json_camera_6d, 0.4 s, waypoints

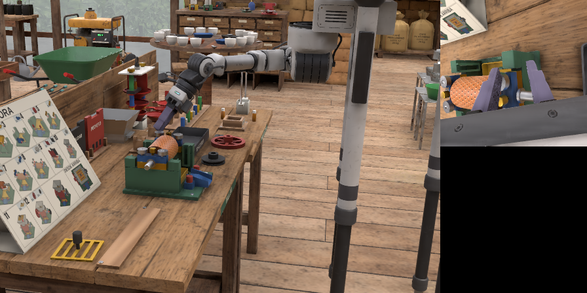R -180 -58 1706, -55 83 -10, 4 14 99, 35. Base. Camera 1399, 2 -95 -30
{"arm": {"position": [-0.180, -0.058, 1.706], "rotation": [-0.832, -0.544, 0.112, 0.040, 0.142, 0.989], "gripper": 0.035}, "base": [0.000, 0.000, 0.000]}

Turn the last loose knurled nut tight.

{"arm": {"position": [-0.169, -0.047, 1.692], "rotation": [-0.838, -0.534, 0.112, 0.051, 0.127, 0.991], "gripper": 0.033}, "base": [0.000, 0.000, -0.001]}
